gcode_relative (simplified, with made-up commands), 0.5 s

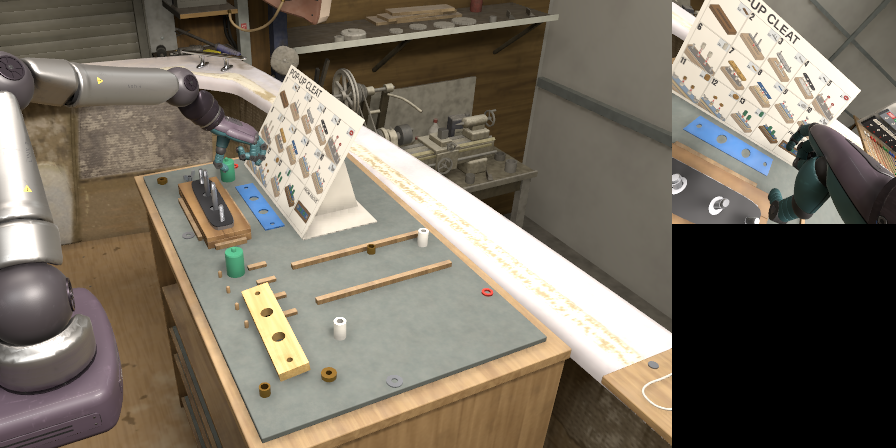R 500 436 166, 2 2 -100, 100 -4 2, 39, tips 15 10 115, 15 84 116, 7 44 74, -10 40 63, -22 40 57. Base. Camera 150 -806 792, 36 77 -52, 91 -42 0

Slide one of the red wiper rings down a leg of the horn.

G91 G1 X70.2 Y-116.2 Z-15.6 A-0.4 B0.0 C-1.8 S39.3
M100 (ring) 0.1 0.0 2.7
M100 (little) 0.0 -1.5 3.0
